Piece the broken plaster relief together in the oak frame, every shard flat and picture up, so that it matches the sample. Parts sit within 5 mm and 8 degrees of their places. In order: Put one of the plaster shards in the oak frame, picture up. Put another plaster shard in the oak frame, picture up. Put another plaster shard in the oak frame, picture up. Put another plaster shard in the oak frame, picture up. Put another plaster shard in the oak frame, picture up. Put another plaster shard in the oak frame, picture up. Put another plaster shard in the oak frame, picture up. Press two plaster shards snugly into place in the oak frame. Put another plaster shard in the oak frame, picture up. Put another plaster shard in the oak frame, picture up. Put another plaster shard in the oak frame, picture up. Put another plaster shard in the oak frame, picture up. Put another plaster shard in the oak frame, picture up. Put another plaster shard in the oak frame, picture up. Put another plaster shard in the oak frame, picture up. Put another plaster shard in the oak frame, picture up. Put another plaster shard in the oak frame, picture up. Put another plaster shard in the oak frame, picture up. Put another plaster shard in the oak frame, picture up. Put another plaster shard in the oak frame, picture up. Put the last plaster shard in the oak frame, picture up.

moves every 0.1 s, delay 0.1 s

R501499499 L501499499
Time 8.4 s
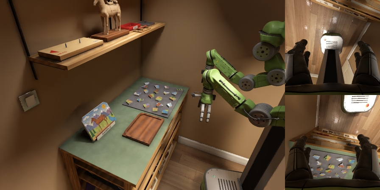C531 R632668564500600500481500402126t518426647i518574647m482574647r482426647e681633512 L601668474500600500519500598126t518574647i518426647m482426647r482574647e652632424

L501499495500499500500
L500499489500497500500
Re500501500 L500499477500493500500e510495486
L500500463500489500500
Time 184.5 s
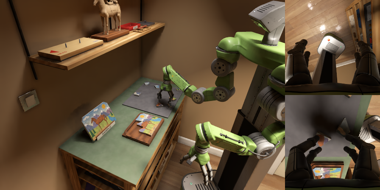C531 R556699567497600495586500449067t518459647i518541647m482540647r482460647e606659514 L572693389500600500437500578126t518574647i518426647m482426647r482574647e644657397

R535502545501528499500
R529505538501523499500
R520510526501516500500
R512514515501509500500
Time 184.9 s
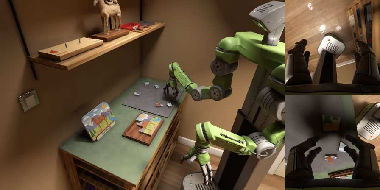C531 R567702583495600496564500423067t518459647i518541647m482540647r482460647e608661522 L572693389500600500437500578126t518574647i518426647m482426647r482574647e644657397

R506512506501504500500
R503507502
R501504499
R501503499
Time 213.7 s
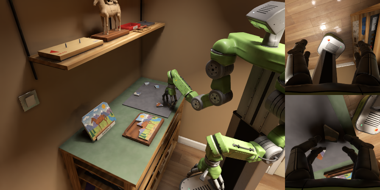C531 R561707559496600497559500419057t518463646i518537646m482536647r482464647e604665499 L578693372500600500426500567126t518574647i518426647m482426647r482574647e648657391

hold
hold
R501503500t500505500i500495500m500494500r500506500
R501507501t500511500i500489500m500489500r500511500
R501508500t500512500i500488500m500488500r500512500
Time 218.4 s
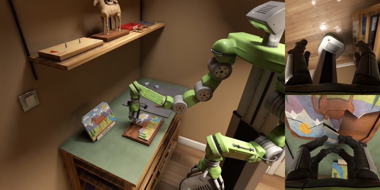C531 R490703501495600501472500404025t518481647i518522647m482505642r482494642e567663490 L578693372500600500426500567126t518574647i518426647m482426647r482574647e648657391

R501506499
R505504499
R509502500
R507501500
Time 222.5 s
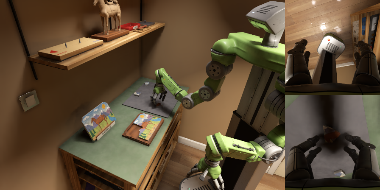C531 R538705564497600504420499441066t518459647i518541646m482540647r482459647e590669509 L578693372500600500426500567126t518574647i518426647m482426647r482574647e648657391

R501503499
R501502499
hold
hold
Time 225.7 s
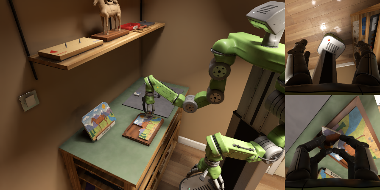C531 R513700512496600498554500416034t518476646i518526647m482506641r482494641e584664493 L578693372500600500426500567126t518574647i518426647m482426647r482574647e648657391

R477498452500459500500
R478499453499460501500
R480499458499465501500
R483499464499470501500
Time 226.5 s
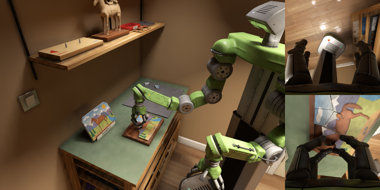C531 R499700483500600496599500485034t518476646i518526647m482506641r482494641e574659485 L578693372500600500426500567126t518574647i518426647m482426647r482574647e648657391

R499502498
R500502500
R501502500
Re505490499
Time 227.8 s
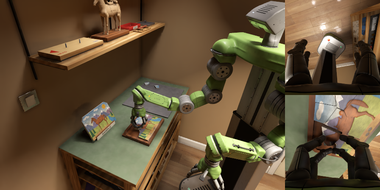C531 R499704482499600495599500488034t518476646i518526647m482506641r482494641e574659484 L578693372500600500426500567126t518574647i518426647m482426647r482574647e648657391

R501507500500500500500
R504505501
R507503501
R506501501
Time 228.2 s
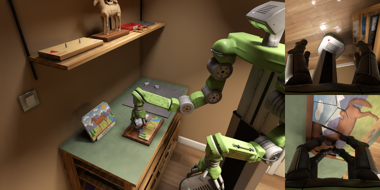C531 R499707483499600495599500489034t518476646i518526647m482506641r482494641e576661485 L578693372500600500426500567126t518574647i518426647m482426647r482574647e648657391

R504500501
R503501500
hold
hold
R502500500t500516494i500476491m500497498r500503498
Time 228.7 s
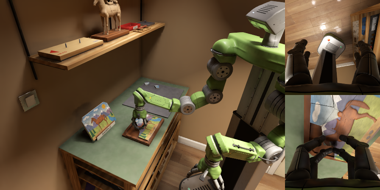C531 R500707483499600495599500488034t519476647i518525647m482506641r482494641e576661485 L578693372500600500426500567126t518574647i518426647m482426647r482574647e648657391

Rt500502498i500492497m500513504r500487504
R502499500t500486500i500512500m500532506r500469506
R502497500t500481500i500519500m500537505r500464505
R501495500t500480501i500522501
R500494500t500490500i500513500
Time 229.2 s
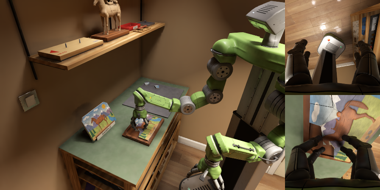C531 R501706483499600495599500488065t519458647i518540647m482539647r482462647e576661485 L578693372500600500426500567126t518574647i518426647m482426647r482574647e648657391

R501490501t500497500i500505500r500494500
R502486506m500502500
R503485521500502500500
R505487535500504500500
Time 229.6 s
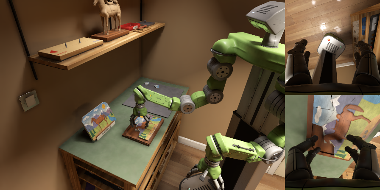C531 R501701487499600495599500487073t519455647i518545647m482544646r482456646e576658486 L578693372500600500426500567126t518574647i518426647m482426647r482574647e648657391

R506492547500505500500
R507496552500505500500
R506498548500505500500
R505498540500505500500
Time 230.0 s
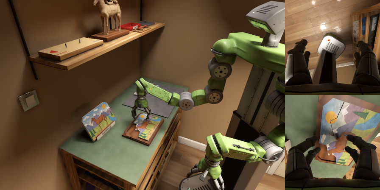C531 R503699507498600494598500480073t519455647i518545647m482544646r482456647e576657493 L578693372500600500426500567126t518574647i518426647m482426647r482574647e648657391

R504499531501504500500
R504499522
R503498514501501500500
R502498507
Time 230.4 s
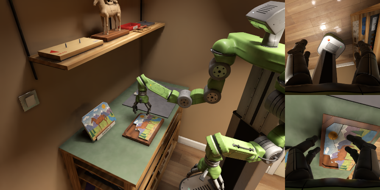C531 R504699518498600495597500476073t519455647i518545647m482544646r482456647e576656497 L578693372500600500426500567126t518574647i518426647m482426647r482574647e648657391

hold
R501500500
hold
hold
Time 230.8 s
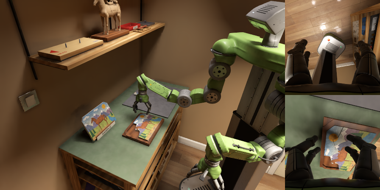C531 R504699519499600495597500476073t519455647i518545647m482544646r482456647e576656497 L578693372500600500426500567126t518574647i518426647m482426647r482574647e648657391

hold
B500494500
B500483501
B500470501
B499459501
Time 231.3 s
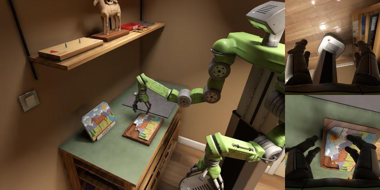C531 R503698521498600496597501476073t519455647i518545647m482544646r482456647e574656503 L577693375500600500425499567126t518574647i518426647m482426647r482574647e646657397

B499451501
R500501504 B499446501
B499443501
B499444501
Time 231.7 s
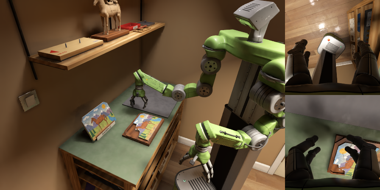C531 R496699543499600495597500477073t519455647i518545647m482544646r482456647e567656524 L570693397500600500425500567126t518574647i518426647m482426647r482574647e639657419

B499448501
B499455501
B499463501
B500474501
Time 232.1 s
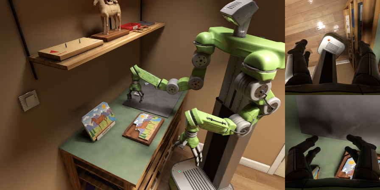C531 R489699563499600495597500477073t519455647i518545647m482544646r482456647e560656543 L564693417500600499425500566126t518574647i518426647m482426647r482574647e634657438

B500486501
hold
hold
hold
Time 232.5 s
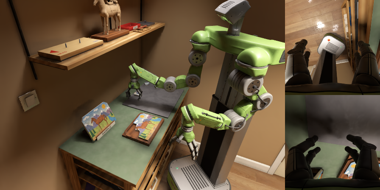C531 R487699567499600495597500477073t519455647i518545647m482544646r482456647e559656546 L563693422500600499425500566126t518574647i518426647m482426647r482574647e633657441

R501499501500501500500
hold
hold
R501500501
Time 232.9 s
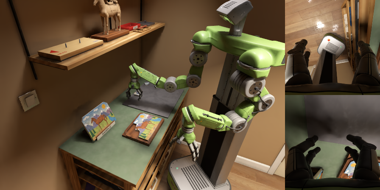C531 R488699567499600495597500476073t519455647i518545647m482544646r482456647e559656546 L563693421500600500425500566126t518574647i518426647m482426647r482574647e633657441

hold
hold
hold
R502499507500501500500
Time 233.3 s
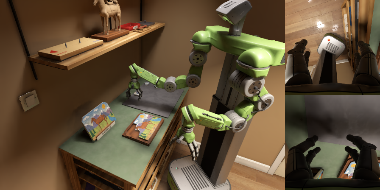C531 R488699567499600495597500476073t519455647i518545647m482544646r482456647e559656546 L563693421500600500425500566126t518574647i518426647m482426647r482574647e633657441

R502500516
R504500530500503500500
R505500543500505500500
R506499552500505500500
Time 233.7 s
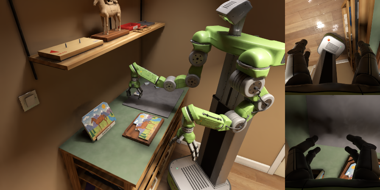C531 R488699576499600495596500473073t519455647i518545647m482544646r482456647e558655551 L563693421500600500425500566126t518574647i518426647m482426647r482574647e633657441

R506500554500505501500
R506502549500505501500
R506506541501505500500
R504510528
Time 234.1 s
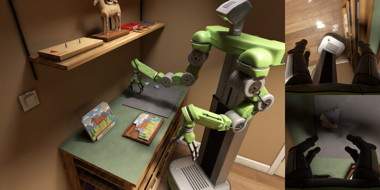C531 R490700598498600494594500466073t519455647i518545647m482544646r482456647e555652562 L563693422500600500425500566126t518574647i518426647m482426647r482574647e633657441

R503514515
R502511505501501501500
R501506501
R501504499
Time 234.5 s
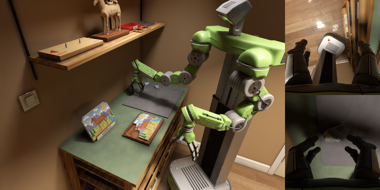C531 R491705604498600495593500464073t519455647i518545647m482544646r482456647e555653563 L563693421500600500425500566126t518574647i518426647m482426647r482574647e632657441

R501502499500500500500
R501501499
hold
R501500499
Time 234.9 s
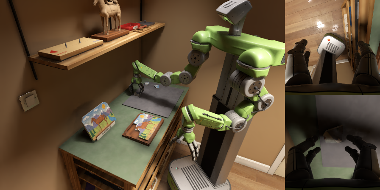C531 R491707604498600495593500464073t519455647i518545647m482544646r482456647e555653563 L563693421500600500425500566126t518574647i518426647m482426647r482574647e632657441

R501500499
hold
hold
R502503498t500503500i500497500m500497500r500503500
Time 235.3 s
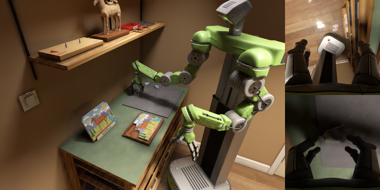C531 R491707604498600495593500464073t519455647i518545647m482544646r482456647e555653563 L563693421500600500425500566126t518574647i518426647m482426647r482574647e633657441

R502507497500501500500t500508500i500492500m500491500r500509500
R502508497t500512500i500488500m500488500r500512500
R501505499t500512500i500488500m500488500r500512500
R501502500t500512500i500488500m500488500r500512500
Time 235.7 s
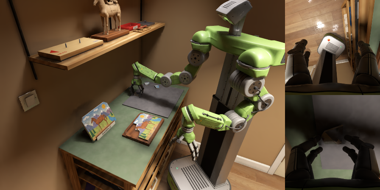C531 R491710603498600495593500463053t519466647i518535647m482534646r482466647e555655563 L563693421500600500425500566126t518574647i518426647m482426647r482574647e633657441

Rt500512500i500488500m500488500r500512500
R502500499t500505499i500493499m500494499r500506499
Rt500508498i500486497m500489497r500511497
Rt500509497i500486496m500490497r500510497
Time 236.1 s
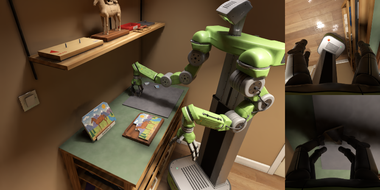C531 R491710604498600495593500463041t519472647i518529647m482523646r482477646e555655563 L563693421500600500425500566126t518574647i518426647m482426647r482574647e632657441

Rt500511497i500485496m500490497r500510497
Rt500512497i500483496r500507498
Ri500482495m500495499r500505499
R501500499t500513496i500480494m500496499r500504499
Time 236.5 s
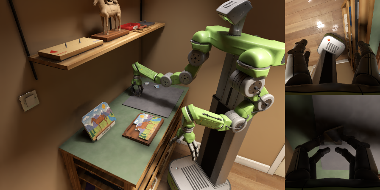C531 R491710604498600495593500463040t519472647i518529647m482513643r482487643e555654563 L563693421500600500425500566126t518574647i518426647m482426647r482574647e632657441

R501493499t500514496i500479494m500496499r500504499
R501485497500501500500t500515495i500478493m500496498r500504498
R501475486500505501500t500515496m500498499r500502499
R502470471500510501500t500510498i500486497m500505502r500495502
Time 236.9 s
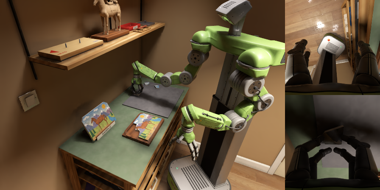C531 R491704601498600495592500460040t518472647i518529647m482509641r482491641e556654561 L563693422500600499425500566126t518574647i518426647m482426647r482574647e632657441

R502479454500516500500t500511497i500484496m500505502r500495502
R501491442500521499500t500513497i500481495m500502501r500498501
R501498437499523499500t500515495i500478493m500496498r500504498
R500500437499523500500t500516495i500476492m500493497r500507497
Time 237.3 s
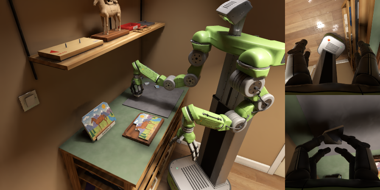C531 R491699579496600497577501436040t518473647i518529647m482512643r482488643e561658550 L563693421500600500425500566126t518574647i518426647m482426647r482574647e632657441

R500500437499523500500t500518493i500473490m500491496r500509496
R501500437499523499500t500520493i500470489m500492496r500508496
R502500436499523499500m500494498r500505498
R502500436499523500500m500495498
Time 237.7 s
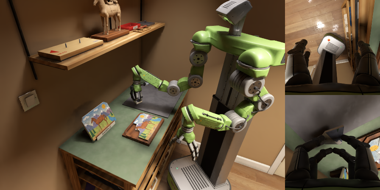C531 R491699553495600498552501414040t518473647i518529647m482506640r482494640e565663540 L563693421500600499425500566126t518574647i518426647m482426647r482574647e632657441

R501499437499522500500
R501500436499523500500
R500500437499523500500
R500500437499522500500
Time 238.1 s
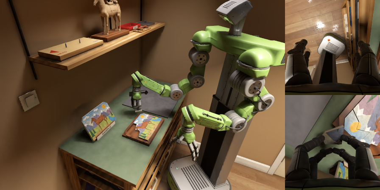C531 R492699526495600500520501402040t518473647i518529647m482506640r482493640e566666531 L563693421500600500425500566126t518574647i518426647m482426647r482574647e632657441

R500499437499522500500
R501499438499523500500
R501498438499523500500
R501498439499522501500
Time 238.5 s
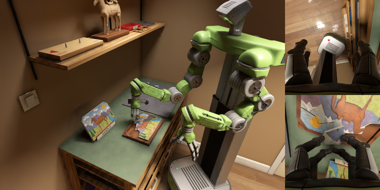C531 R492699499495600502487501401040t518473647i518529647m482506640r482493640e562666521 L563693421500600500425500566126t518574647i518426647m482426647r482574647e633657441

R501499445499519501500
R501499454499516500500
R501500465499513500500
R501501475499510500500
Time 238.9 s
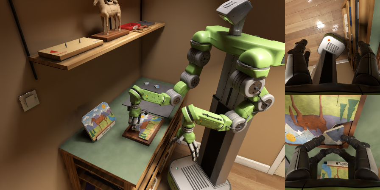C531 R492700479495600503463501407040t518473647i518529647m482506640r482493640e558664512 L563693421500600500425500566126t518574647i518426647m482426647r482574647e633657441

R501501485499506500500
R501501493t500517495i500475492m500499500r500501500
R501503498t500511497i500483495m500507503r500493503
R500503500499500501500t500509497i500486496m500509503r500491503
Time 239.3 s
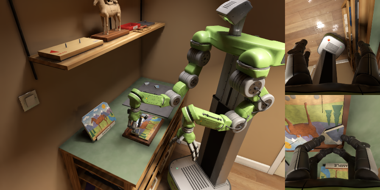C531 R492701474496600503458501409040t518473647i518529647m482507641r482492641e557664510 L563693421500600500425500566126t518574647i518426647m482426647r482574647e633657441

R500502501t500509498
R501502501i500485496r500496501
hold
hold
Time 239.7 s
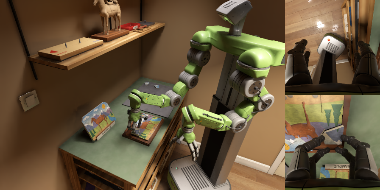C531 R492702474495600502457500410040t518473647i518529647m482515643r482485643e558665510 L563693421500600500425500566126t518574647i518426647m482426647r482574647e633657441

Re500492500
Re500492500
Re500493500
hold
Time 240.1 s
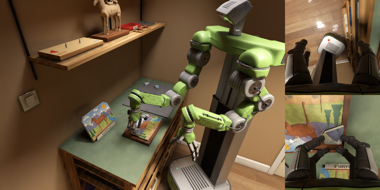C531 R492702474495600502457500410040t518473647i518529647m482515643r482485643e558664510 L563693421500600500425500566126t518574647i518426647m482426647r482574647e633657441

hold
hold
R501499502
hold
R501499502
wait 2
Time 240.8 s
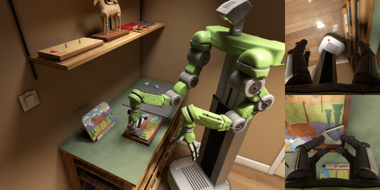C531 R492702475495600502457500410040t518473647i518529647m482515643r482485643e558665510 L563693421500600500425500566126t518574647i518426647m482426647r482574647e633657441

hold
R499500499
R497501499500499500500
R498502499
R500503500
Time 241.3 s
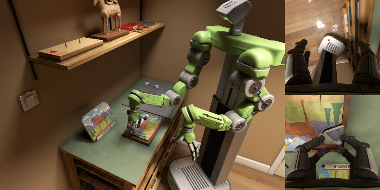C531 R491703474495600502458500409040t518473647i518529647m482515643r482485643e557664510 L563693421500600500425500566126t518574647i518426647m482426647r482574647e633657441

R501504501
R501504501
R503502502
R505501503
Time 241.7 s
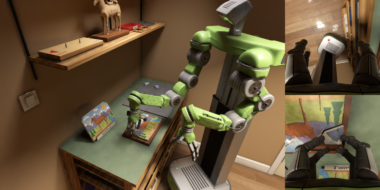C531 R491705475495600502458500409040t518473647i518529647m482515643r482485643e558665510 L563693421500600500425500566126t518574647i518426647m482426647r482574647e633657441

R504501503
R502501502
R501502501
R501504501t500510497i500484496m500499500r500502500
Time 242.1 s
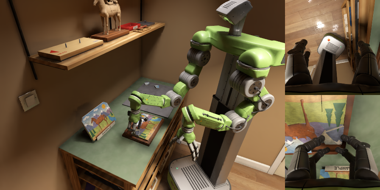C531 R492705475495600502458500409040t518473647i518529647m482515643r482485643e559666511 L563693421500600500425500566126t518574647i518426647m482426647r482574647e633657441

R501504500t500509497i500485496r500501500
R502502500
R502501499m500501500r500499500
Rm500501500
